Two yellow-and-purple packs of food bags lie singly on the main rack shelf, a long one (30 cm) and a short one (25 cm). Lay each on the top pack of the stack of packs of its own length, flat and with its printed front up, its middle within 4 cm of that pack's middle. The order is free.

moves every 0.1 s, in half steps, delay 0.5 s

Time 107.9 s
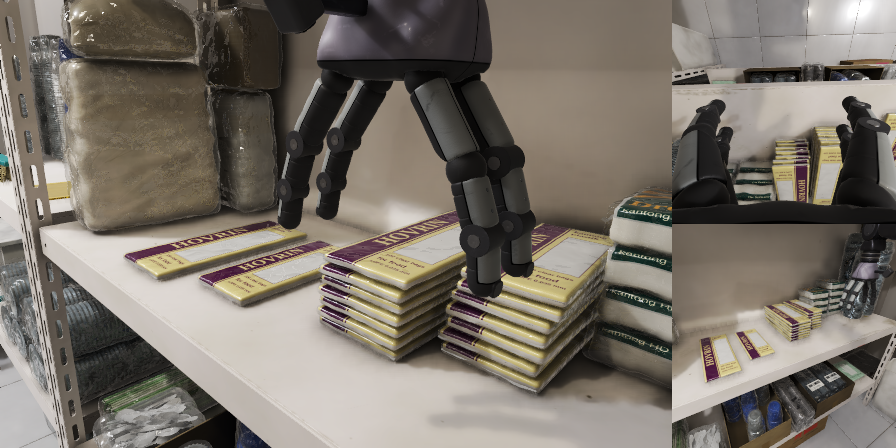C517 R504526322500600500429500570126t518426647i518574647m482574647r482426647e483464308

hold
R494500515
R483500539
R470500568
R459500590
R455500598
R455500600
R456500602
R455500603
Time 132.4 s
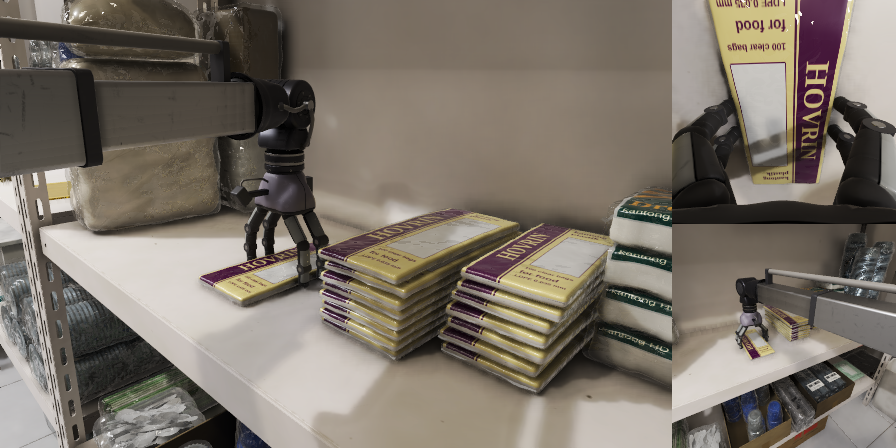C517 R477574429500600500428500569108t518438647i518562647m482562647r482438647e465513407

R500440500e499454498
R500440500e499454498
R500440500e499454498
R500438500e499454498
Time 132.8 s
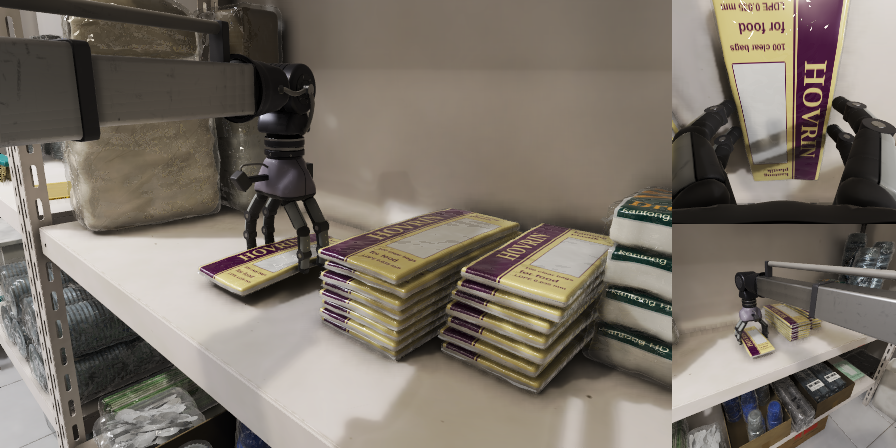C517 R477568429500600500428500569108t518438647i518562647m482562647r482438647e465506407

R499440498e499454498
R499442498e499454498
R500446500e500454500
R500460500e500462500
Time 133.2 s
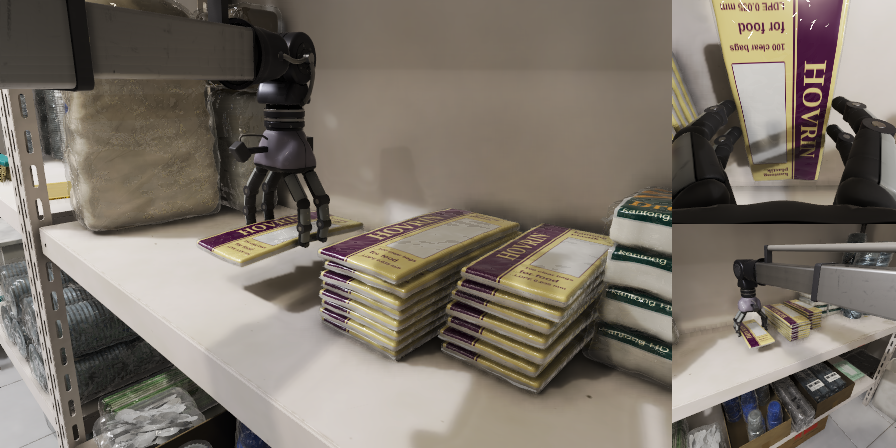C517 R477558429500600500428500569107t518438647i518562647m482561647r482438647e465496407

hold
R500496500
hold
hold
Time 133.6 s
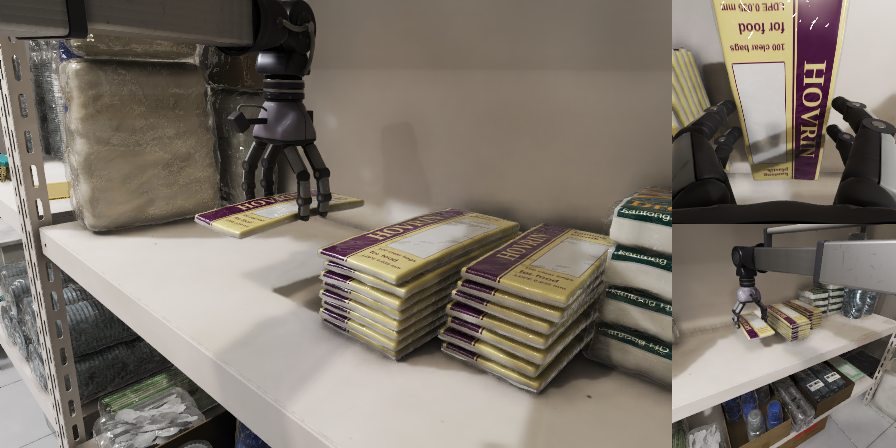C517 R477548429500600500428500569107t518438647i518562647m482561647r482438647e465486407

hold
hold
R524500488
R552498476
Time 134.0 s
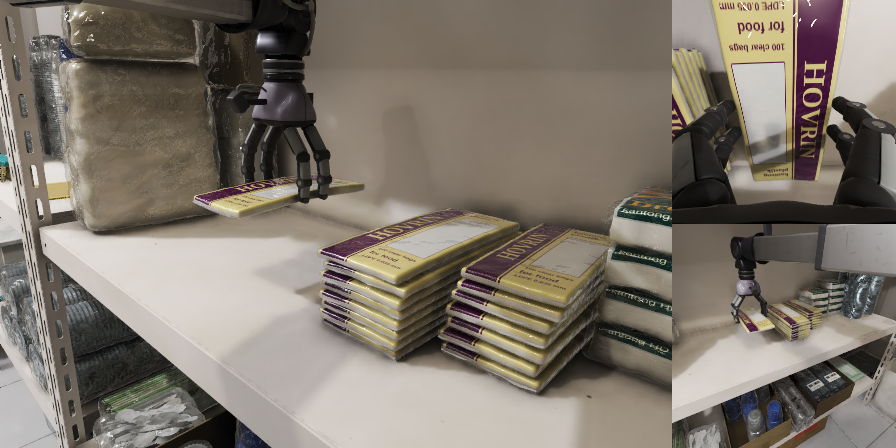C517 R477543429500600500428500569107t518438647i518562647m482561647r482438647e465481407

R578498463
R593500456
R599500454
R602500454
R600500455
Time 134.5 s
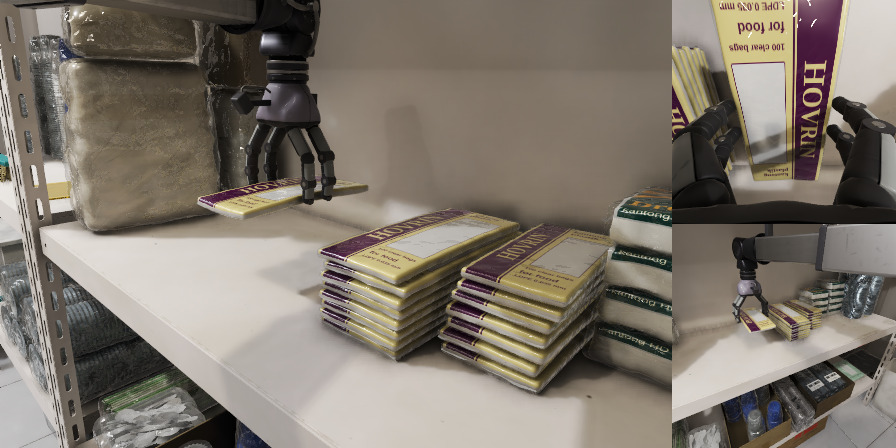C517 R480543427500600500428500569107t518438647i518562647m482561647r482438647e467481406

R600500452
R602500451
R600500452
R602500454500502500500
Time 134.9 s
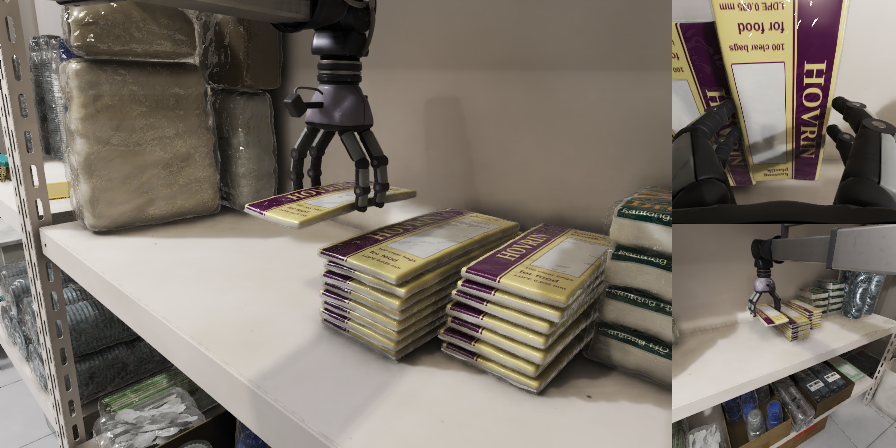C517 R497543419500600500428500569107t518438647i518562647m482561647r482438647e483481399

R600500455
R602500454
R597500455t501506501
R587500458
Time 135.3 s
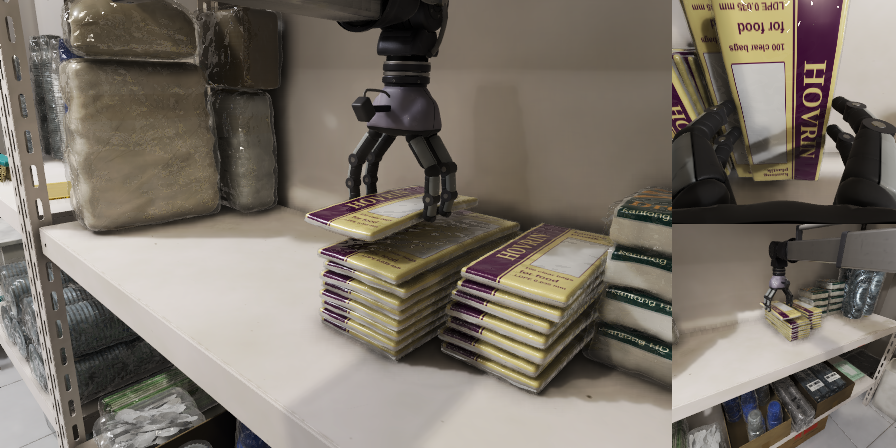C517 R518543409500600500428500569107t518438647i518562647m482561647r482438647e502481390

R572500465
R554500474m500491501
R536500484
R519500492
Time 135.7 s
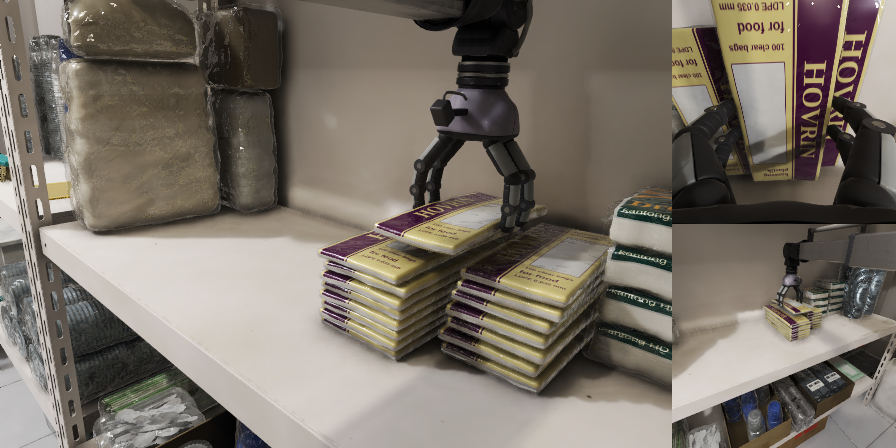C517 R542543398499600500429499570107t518438647i518562647m482561647r482438647e521481382

Ri500491501
hold
hold
hold
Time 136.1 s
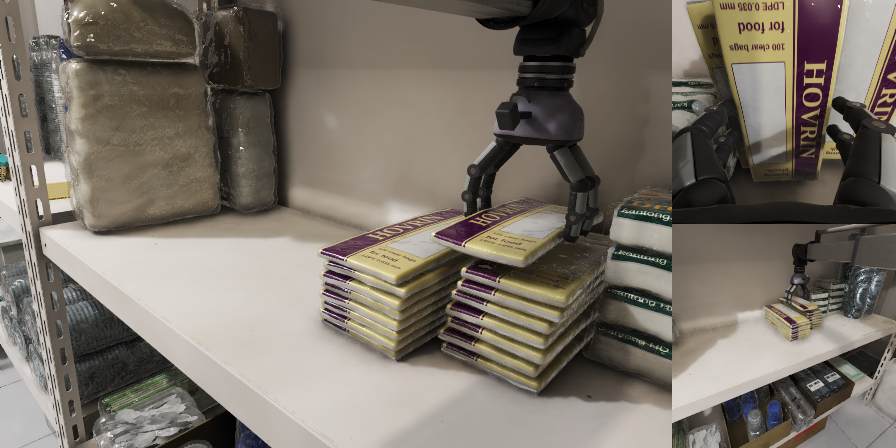C517 R555543392499600500429499570107t519438647i518562647m482561647r482438647e536481376

hold
hold
R497500500
hold
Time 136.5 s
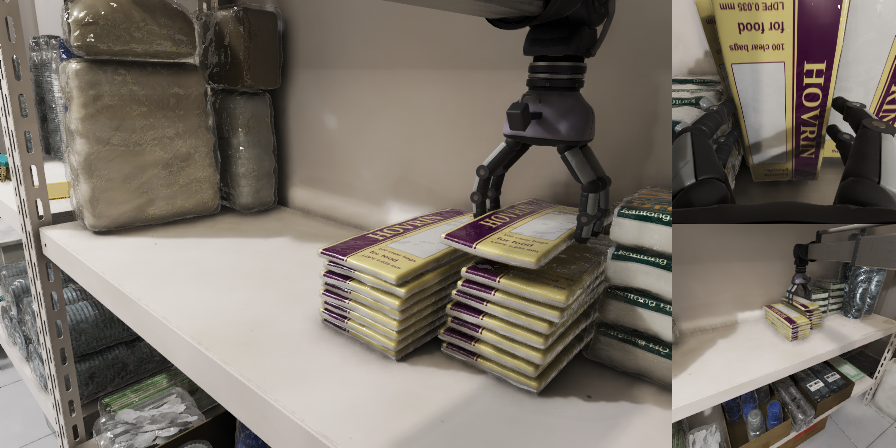C517 R557543391500600500429500570107t519438647i518561647m482561647r482438647e538481375

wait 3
R500510500e500510500
R500522500e500524500
R500532500e500534500
R500526500e500528500
R500512500e500514500
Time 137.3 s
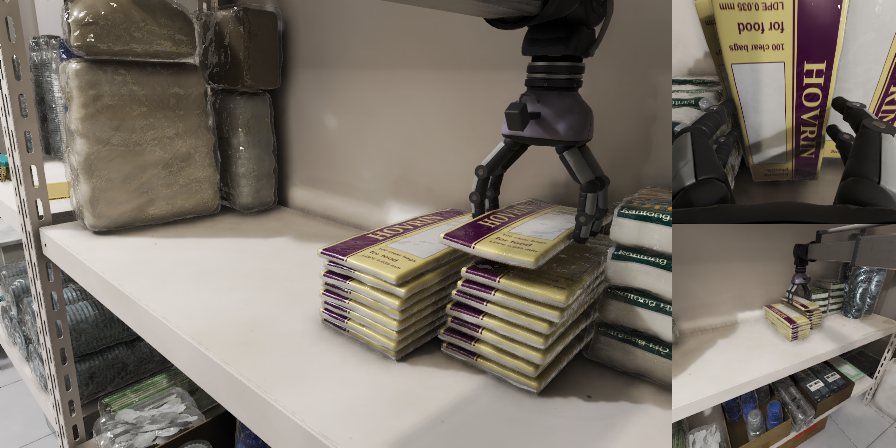C517 R557543391500600500429500570107t519438647i518561647m482561647r482438647e538481375

Re500504500
hold
hold
hold
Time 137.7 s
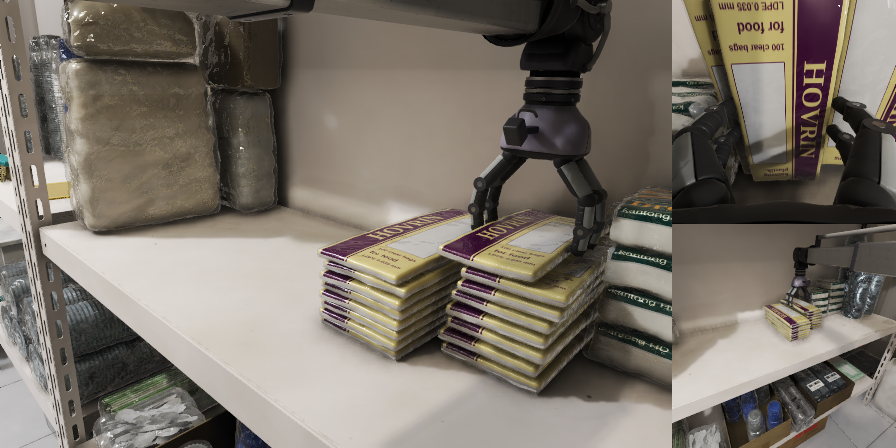C517 R557547391500600500429500570107t519438647i518561646m482561647r482438647e538485375

R500502500
Rt500504501i500494502m500494502r500507502
Rt500499500i500500501m500500501r500501501
Rt500495500i500505500m500505500r500496500
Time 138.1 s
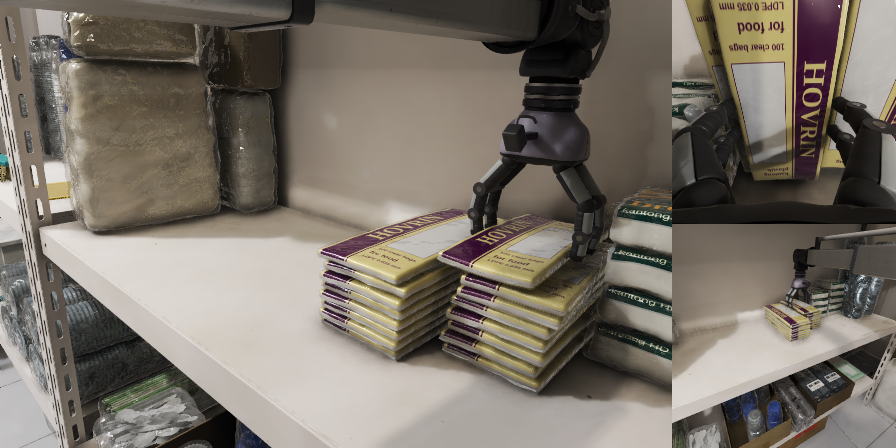C517 R557548391500600500429500570107t519438647i518561646m482561646r482438647e538487375

Rt500495500i500505500m500505500r500495500
Rt500496500i500505500m500505500
Ri500502500m500503500
hold
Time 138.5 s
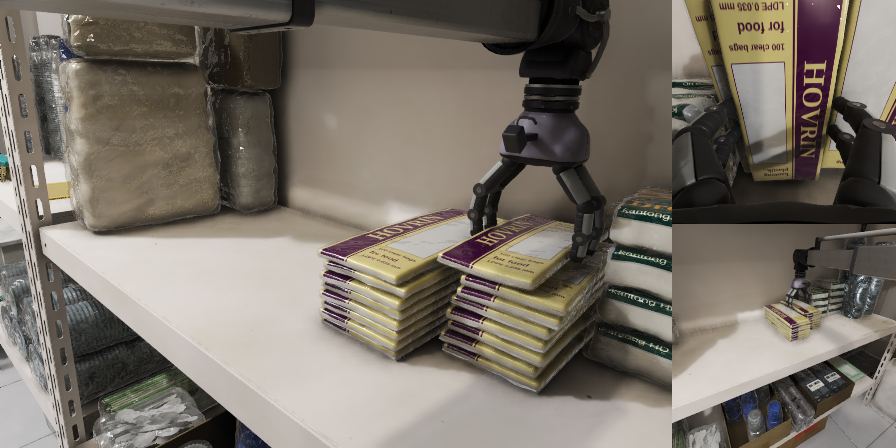C517 R557548391500600500429500570108t519438647i518562647m482562647r482437647e538487375

hold
Rm500499500
hold
hold
hold
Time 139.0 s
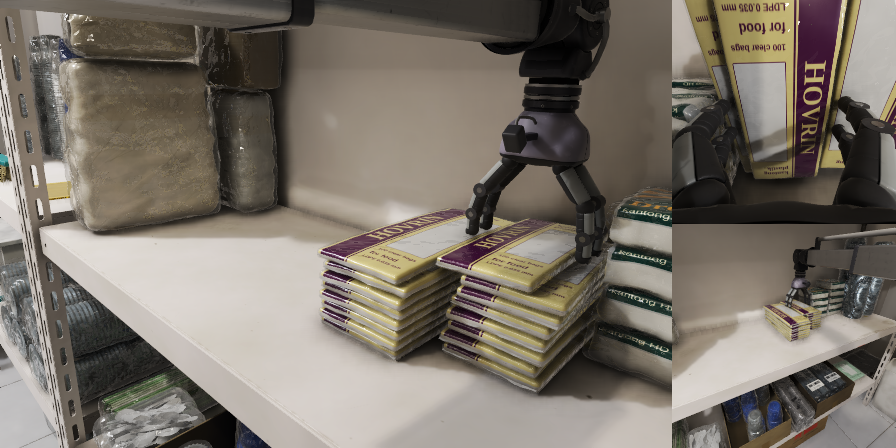C517 R557548391500600500429500570120t519432647i518568647m482568647r482432647e538487375

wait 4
R502496499
R502486499e499486498
R500472500e499472498
R500466500e497466500
R500474500e497474500
hold
hold
hold
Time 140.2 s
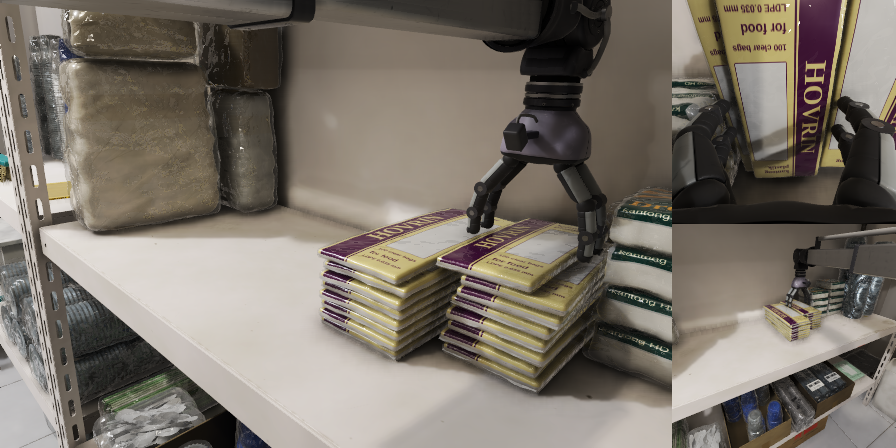C517 R557547391500600500429500570120t519432647i518567647m482567647r482432647e538486375

hold
R479500484
R458500464
R435498445
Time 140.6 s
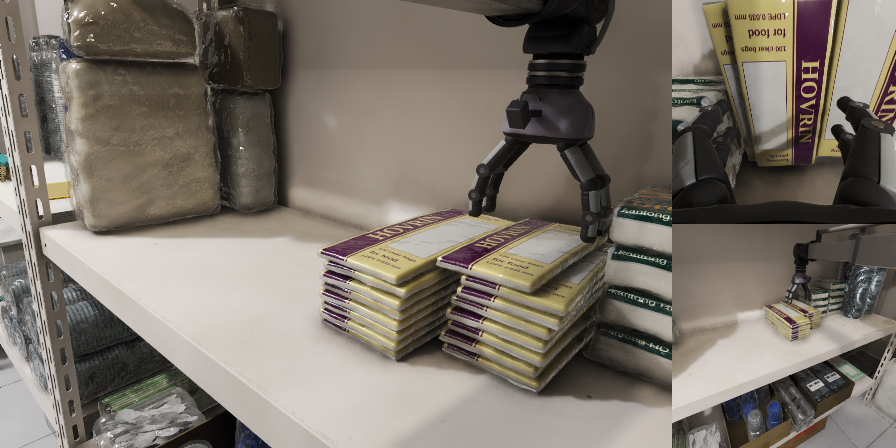C517 R557542391500600500429500570120t519432647i518567647m482567647r482432647e538481375

R424498435
R418500430
R418500430
R418500430
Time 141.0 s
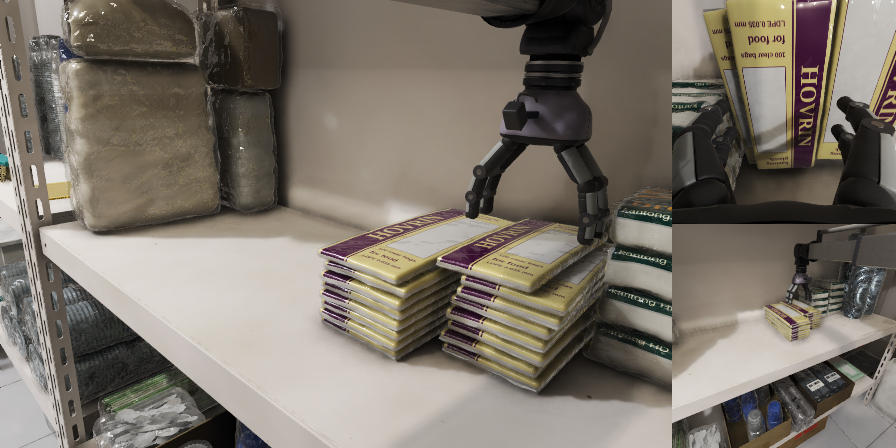C517 R556542390500600500429500570120t519432647i518567647m482567647r482432647e537481374

R418500430
R417500429
R418500430
R428500440
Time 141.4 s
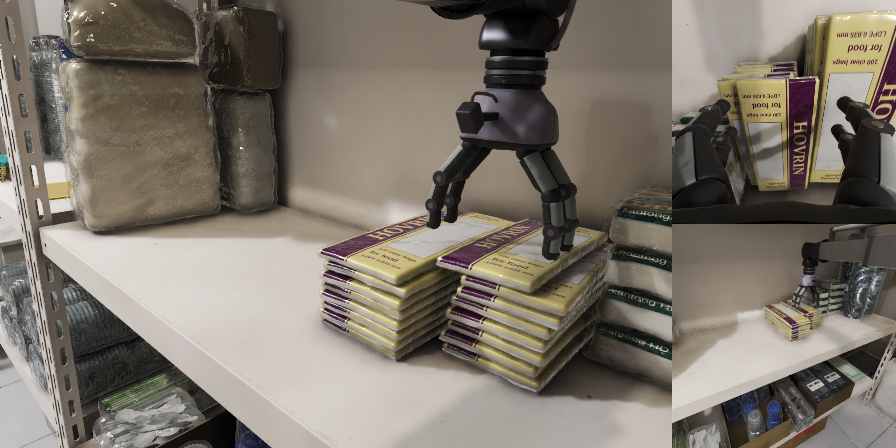C517 R541542378500600500429500570120t519432647i518567647m482567647r482432647e522481361

R440500448
R457500463
R471500474
R486500489
